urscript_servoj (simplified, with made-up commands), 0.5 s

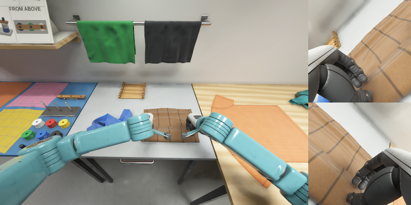R joints 37 35 -45 124 15 -90 53, 483 -167 801, 2 -1 -100, 100 -1 2, 17, tips 15 31 124, 21 62 125, 4 63 125. L joints 59 18 -72 111 15 -96 74, 485 25 801, 2 0 -100, -100 1 -2, 17, tips 15 -31 124, 21 -62 125, 4 -63 126. Torso joints 234. Base. Head 0 45. Camera 180 0 1290, 71 0 -71, 0 -100 0
right: servoj([0.6519, 0.6165, -0.7810, 2.1633, 0.2556, -1.5752, 0.9306])
right: rq_move(209)
right: set_thumb([0.015, 0.031, 0.124])
right: set_index([0.021, 0.062, 0.125])
right: set_middle([0.004, 0.063, 0.125])
left: servoj([1.0290, 0.3169, -1.2647, 1.9364, 0.2584, -1.6750, 1.2914])
left: rq_move(211)
left: set_thumb([0.015, -0.031, 0.124])
left: set_index([0.021, -0.062, 0.125])
left: set_middle([0.004, -0.063, 0.126])
set_torso([0.234])
set_base([0.000, 0.000, 0.0000])
set_head([0.0010, 0.7846])

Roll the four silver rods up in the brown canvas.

right: servoj([0.6241, 0.6216, -0.7918, 2.1592, 0.2302, -1.5475, 0.9401])
right: rq_move(210)
right: set_thumb([0.015, 0.030, 0.124])
right: set_index([0.021, 0.062, 0.126])
right: set_middle([0.004, 0.062, 0.125])
left: servoj([1.0213, 0.3240, -1.2942, 1.9283, 0.2449, -1.6518, 1.3147])
left: rq_move(212)
left: set_middle([0.004, -0.063, 0.125])
set_head([0.0026, 0.7840])
